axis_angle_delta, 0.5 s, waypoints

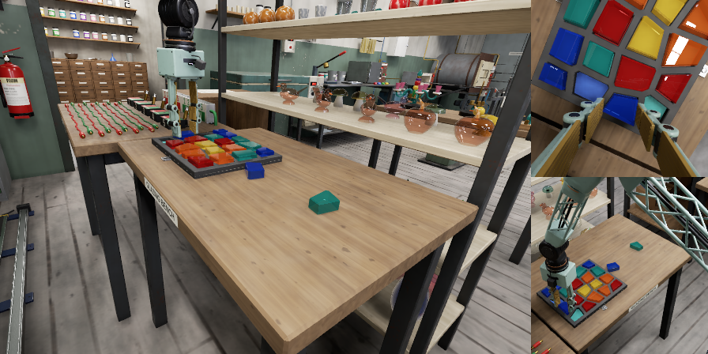R 737 255 851, 0 0 -100, -95 -32 0, 60. Camera 384 -637 1073, 58 72 -38, 80 -60 6

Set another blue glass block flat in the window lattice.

position: 0.0 0.0 -0.6; rotation: 0.55 -0.83 -0.01 0.1; gripper: 7.0
